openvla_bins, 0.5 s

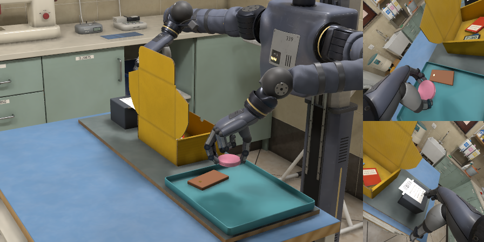R -81 -153 1927, -1 94 35, -85 18 -49, 96, tips 15 -12 123, 21 106 124, 4 106 125, -13 107 122, -28 104 102. L 115 89 1422, -1 94 34, 100 3 -6, 48, tips 15 -14 124, 24 -77 125, 6 -77 125, -10 -42 56, -22 -42 51. Base. Camera 1562, 1 -94 -35

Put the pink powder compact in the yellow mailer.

128 128 128 128 128 128 255 128 128 128 128 128 128 128 128 128 128 128 128 128 128 128 115 79 211 129 90 114 89 128 128 128 128 128 128 128 128 128 128 128 128 128 128 128 128 128 128
